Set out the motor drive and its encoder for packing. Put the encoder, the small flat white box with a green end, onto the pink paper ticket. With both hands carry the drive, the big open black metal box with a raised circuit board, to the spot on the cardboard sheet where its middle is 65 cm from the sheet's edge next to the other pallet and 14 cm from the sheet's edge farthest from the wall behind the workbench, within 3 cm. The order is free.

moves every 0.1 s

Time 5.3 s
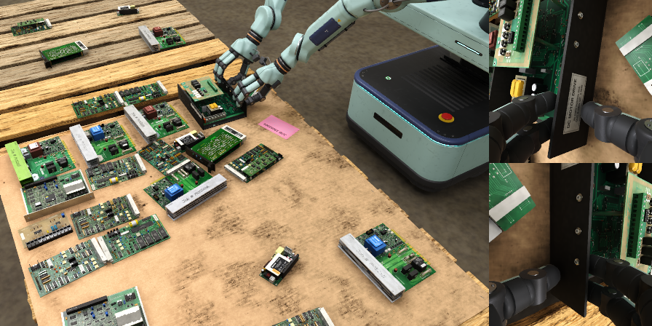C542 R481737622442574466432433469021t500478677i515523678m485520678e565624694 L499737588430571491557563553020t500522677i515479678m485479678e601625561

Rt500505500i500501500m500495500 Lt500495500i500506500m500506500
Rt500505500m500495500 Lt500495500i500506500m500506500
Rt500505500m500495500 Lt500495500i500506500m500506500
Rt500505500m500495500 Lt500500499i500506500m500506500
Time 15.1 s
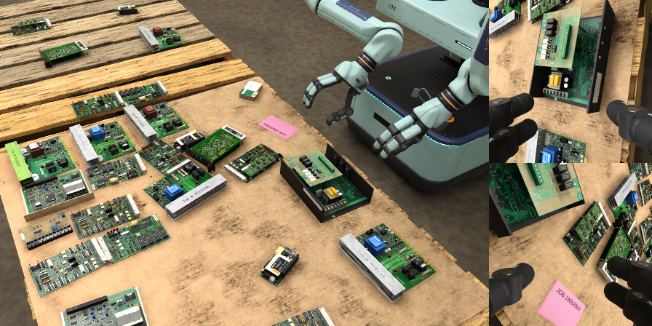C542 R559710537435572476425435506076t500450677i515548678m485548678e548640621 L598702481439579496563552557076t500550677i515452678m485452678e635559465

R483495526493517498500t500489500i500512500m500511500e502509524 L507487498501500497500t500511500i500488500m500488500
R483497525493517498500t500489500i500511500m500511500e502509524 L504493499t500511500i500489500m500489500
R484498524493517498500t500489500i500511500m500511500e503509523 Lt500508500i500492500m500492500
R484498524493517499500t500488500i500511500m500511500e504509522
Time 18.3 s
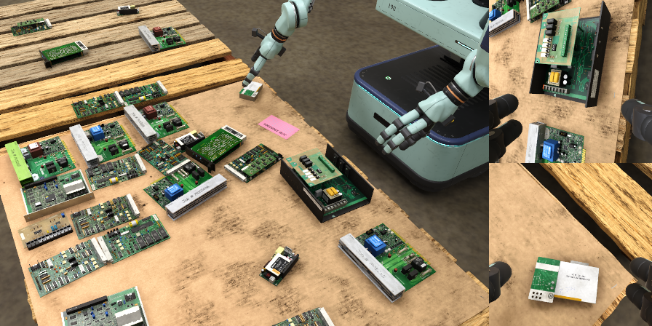C542 R508722617454586521531493595126t500425677i515573678m485573679e573654684 L600697480441581497565549558109t500566677i515435678m485435679e637554466

R496517502
R495525502e505510496
R496528502500500500500e506512495
R498527502
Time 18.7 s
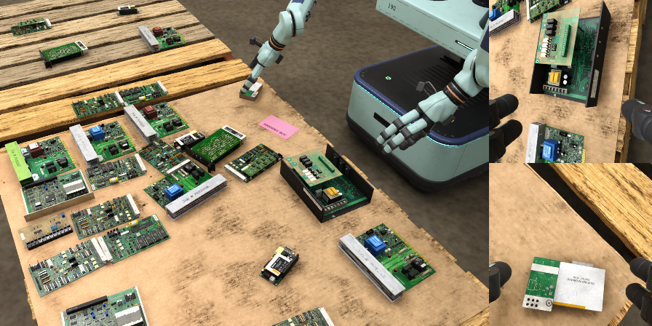C542 R506732618454586522531493595126t500425677i515573678m485573679e574658683 L600697480441581497565549558109t500566677i515435678m485435679e637553466

R499522501e498501497
R499516500e494495498
R500511500e493493498
R501506500
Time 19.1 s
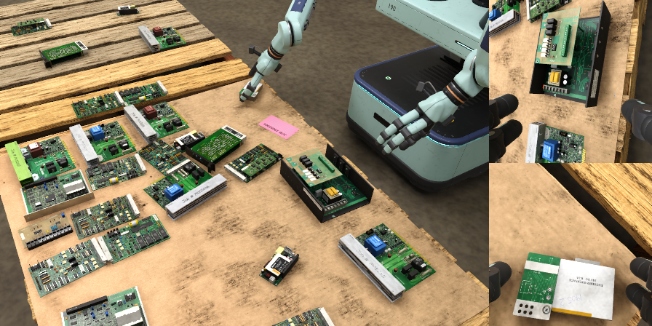C542 R506739618454586522531493595126t500425677i515573678m485573679e573657682 L600697480441581497565549558109t500566677i515435678m485435679e638553466

hold
hold
hold
Rt500510501m500485502
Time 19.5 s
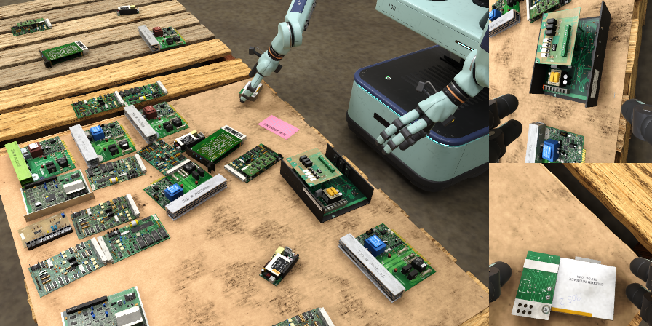C542 R506740618454586521531493595126t500425677i515573678m485573679e572657682 L600697480441581497565549558109t500566677i515435678m485435679e637554466

Rm500481502
Rt500509500m500481501
Rt500507499m500482500
Rt500506499m500482499
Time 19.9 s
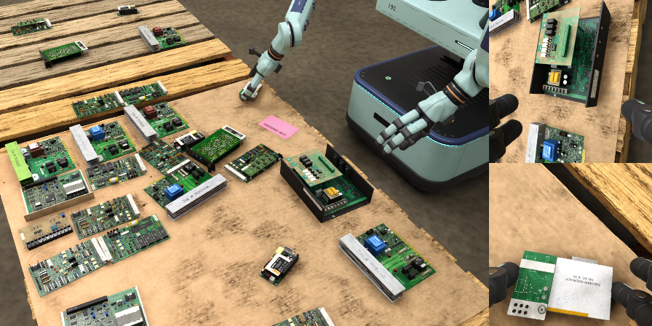C542 R506740618454586522531493595107t500434677i515573678m485554680e572657682 L600697480441581497565549558109t500566677i515435678m485435679e637554466

Rt500507499m500482499
Rt500510500m500482499
Rt500515500m500482499
Rt500519500
R500500500t500523500
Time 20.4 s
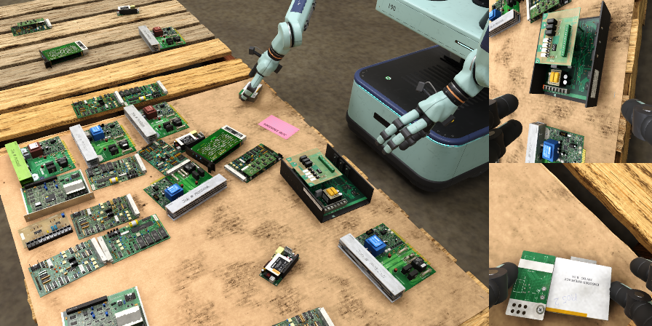C542 R506740618454586522531493595106t500434676i515573678m485553680e572657682 L600697480441581497565549558109t500566677i515435678m485435679e637553466

Rt500524500
hold
hold
R500491500
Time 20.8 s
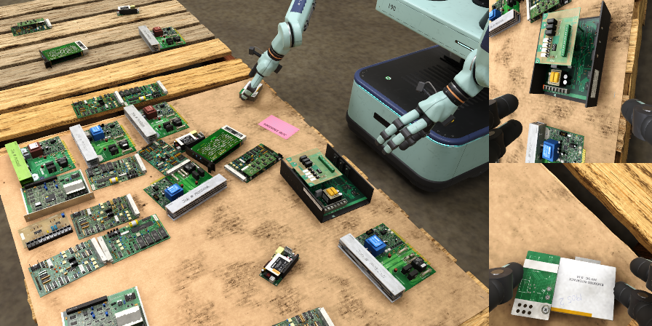C542 R506740618454586522531493595103t500440677i515573678m485558681e572657681 L600697480441581497565549558109t500566677i515435678m485435679e637554466

R501480499500498500500
R503469494500493500500e495484510
R506464487500487500500e495481512
R509469479500483500500e495483508
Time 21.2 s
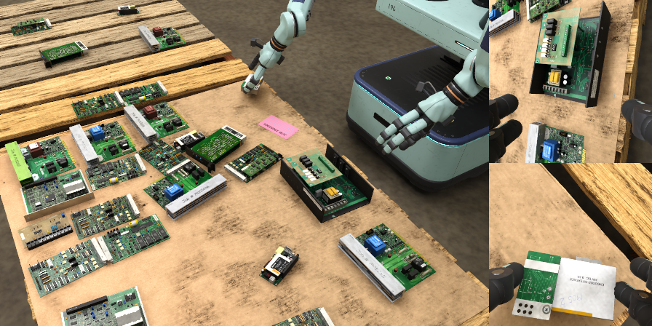C542 R507729615452586517521493597103t500440677i515573678m485558681e571651685 L600697480441581497565549558109t500566677i515435678m485435679e638554466

R512478473500482500500e494486503
R514488471500482500500e494491499
R514494471500482500500e495495498
R513497471500482500500e496497497
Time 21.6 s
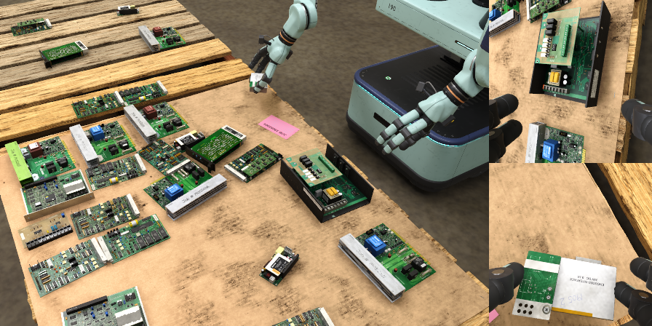C542 R512723603449586504495492600103t500440677i515573678m485558681e568647685 L600697480441581497565549558109t500566677i515435678m485435679e638554466

R512499472499482500500e496497496
R512499473499482499500e496496497
R512499474500482499500
R513499473500482500500
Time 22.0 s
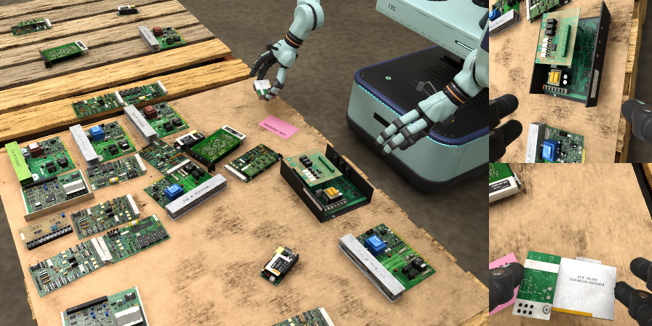C542 R517723591451586491469492595103t500440677i515573678m485558681e566645684 L600697480441581497565549558109t500566677i515435678m485435679e638553466

R513499473499482500500e494494495
R512499473499482500500e495496494
R512500472500482500500e493496492
R513502471500482500500e492496490
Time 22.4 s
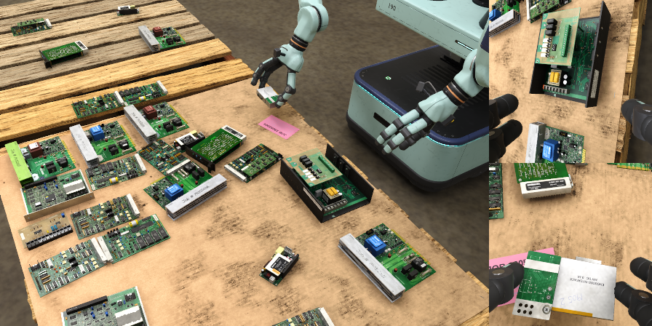C542 R523723579454586478445492583103t500440677i515573678m485558681e563643681 L600697480441581497565549558109t500566677i515435678m485435679e637554466

R513504471499483499500e492497489
R512508473499484499500e493500488
R511514476500485500500e495504488
R508520481500487500500e497506488
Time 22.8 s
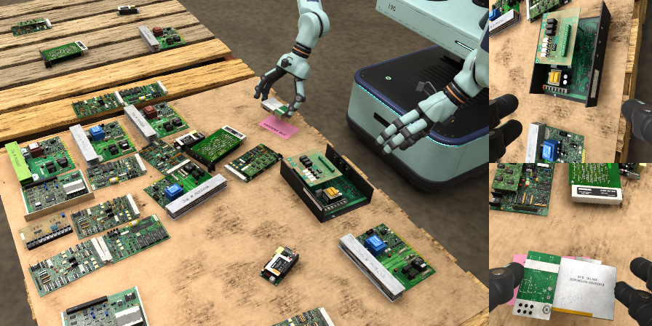C542 R528727567461586468427492568103t500440677i515573678m485558681e560643675 L600697480441581497565549558109t500566677i515435678m485435679e638554466

R506523487499489500500e500507492
R503523494499493500500e503510496
R501520498500497500500e505512497
R501516499
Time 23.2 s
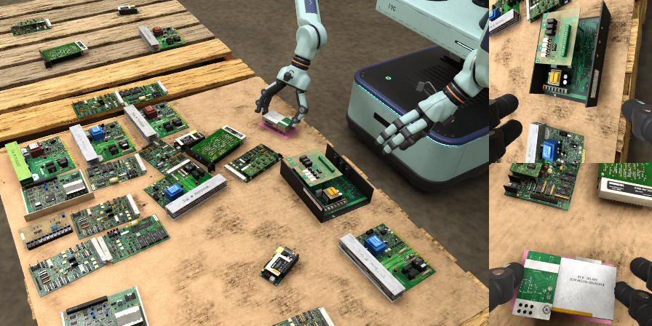C542 R529736563465586464420493560103t500440677i515573678m485558681e561647672 L600697480441581497565549558109t500566677i515435678m485435679e638553466

R500511500
R501506501
hold
hold
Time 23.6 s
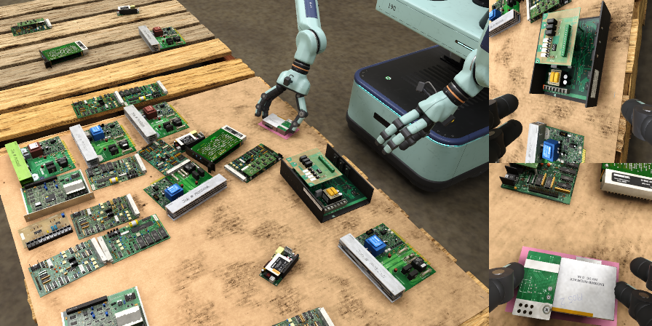C542 R529739563465586464420492560103t500441677i515573678m485558681e562649672 L600697480441581497565549558109t500566677i515435678m485435679e637554466

hold
Rt500490500m500512499
Rt500488499m500516498
Rt500486499m500519497
R499501499t500490499m500512498
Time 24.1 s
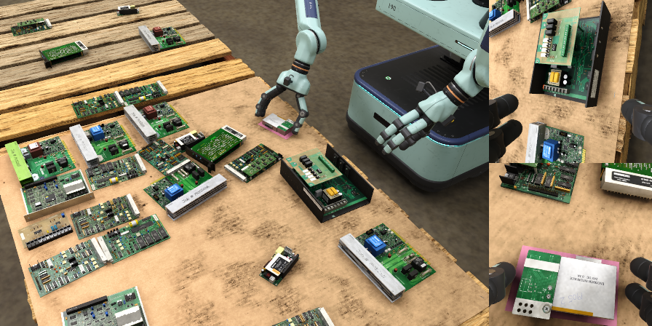C542 R529740564465586464420493560124t500428676i515573678m485575679e562649672 L600697480441581497565549558109t500566677i515435678m485435679e637554466

Rt500495500m500502499
Rt500499500m500497500
Rt500501500m500496500
hold
hold
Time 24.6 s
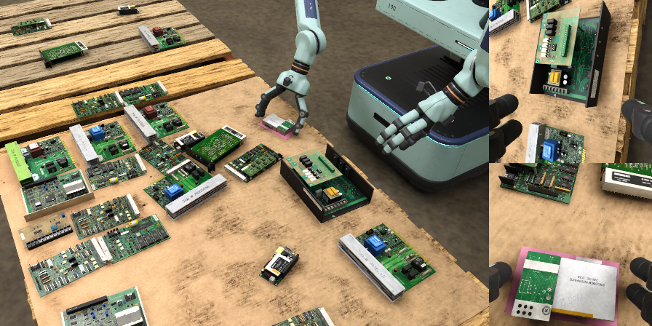C542 R529740563465586464420493560125t500426676i515573678m485573678e561649672 L600697480441581497565549558109t500566677i515435678m485435679e637554466

R500491500t500495500i500504500m500504500
R501480501t500493500i500506500m500506500
R503468503t500495500e494481508
R505460505e494476512
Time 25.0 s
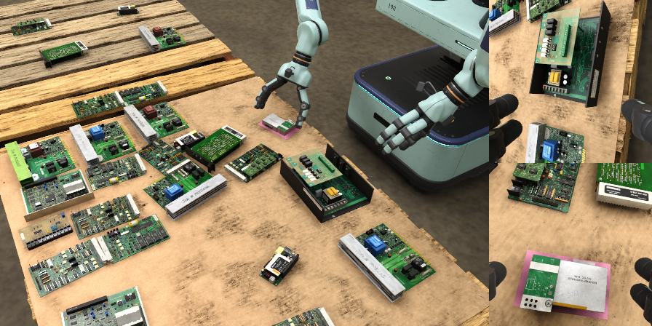C542 R530732564465586464420492560136t500420676i515578679m485578678e560644673 L600697480441581497565549558109t500566677i515435678m485435679e637554466

R508456509e494471515
R512455513e496469517
R514458515e498469518
R513463514e499471516
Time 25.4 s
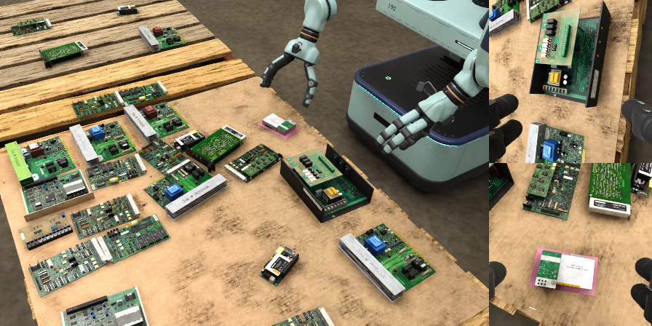C542 R535712570465586463420492560137t500420676i515579679m485579678e558632680 L600697480441581497565549558109t500566677i515435678m485435679e637553466

R511472511e499476511
R508480508e500483509
R504490505
hold
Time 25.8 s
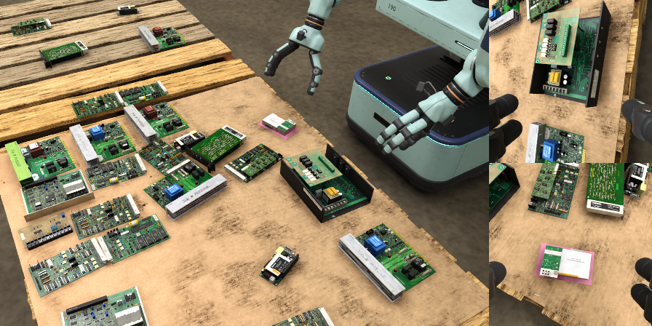C542 R538705573465586464420492560137t500420676i515579679m485579678e558625684 L600697480441581497565549558109t500566677i515435678m485435679e638554466

hold
hold
hold
hold
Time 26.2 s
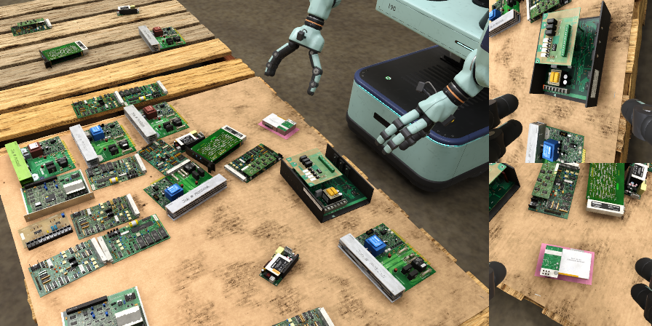C542 R538705573465586464420493560137t500420676i515579679m485579678e558624684 L600697480441581497565549558109t500566677i515435678m485435679e638553466

hold
hold
hold
